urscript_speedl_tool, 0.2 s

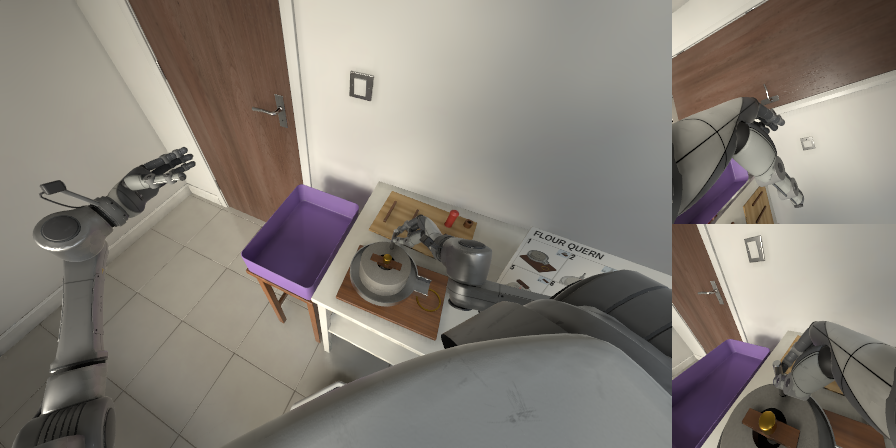R 175 611 427, -60 76 25, 32 -5 94, 0, tips 17 40 133, 17 62 135, 7 49 68, -11 47 60. L -340 370 454, 90 -17 40, 34 -29 -90, 104, tips 9 10 133, 25 -112 135, 7 -113 135, -11 -113 131. Camera 815, 0 79 61, 100 0 0

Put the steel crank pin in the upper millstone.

speedl(in_tool([-0.018, -0.005, 0.016, 0.00, 0.00, 0.00]), a=5) # right
rq_move(255) # right
set_thumb([0.000, 0.000, 0.000]) # right
set_index([0.000, 0.000, 0.000]) # right
set_middle([0.000, 0.000, 0.000]) # right
set_ring([0.000, 0.000, 0.000]) # right
speedl(in_tool([0.000, 0.000, 0.000, 0.00, 0.00, 0.00]), a=5) # left
rq_move(0) # left
set_thumb([0.000, 0.000, 0.000]) # left
set_index([0.000, 0.000, 0.000]) # left
set_middle([0.000, 0.000, 0.000]) # left
set_ring([0.000, 0.000, 0.000]) # left
